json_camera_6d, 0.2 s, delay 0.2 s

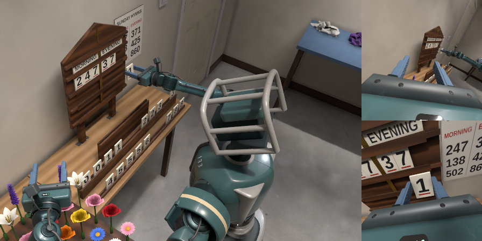R -232 -236 1482, -88 -33 36, 48 -55 68, 49. L -363 130 871, -24 -67 71, 96 -6 26, 62. Base. Camera 1212, 13 -72 -68
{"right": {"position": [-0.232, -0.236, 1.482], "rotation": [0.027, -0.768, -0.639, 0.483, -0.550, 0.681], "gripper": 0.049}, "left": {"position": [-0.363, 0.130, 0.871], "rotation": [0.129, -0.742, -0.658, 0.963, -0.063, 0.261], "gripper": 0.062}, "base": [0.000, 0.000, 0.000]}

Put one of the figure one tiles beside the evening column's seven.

{"right": {"position": [-0.230, -0.324, 1.498], "rotation": [-0.014, -0.784, -0.621, 0.482, -0.549, 0.683], "gripper": 0.043}, "left": {"position": [-0.363, 0.131, 0.871], "rotation": [0.129, -0.742, -0.658, 0.963, -0.063, 0.260], "gripper": 0.062}, "base": [0.000, 0.000, 0.000]}
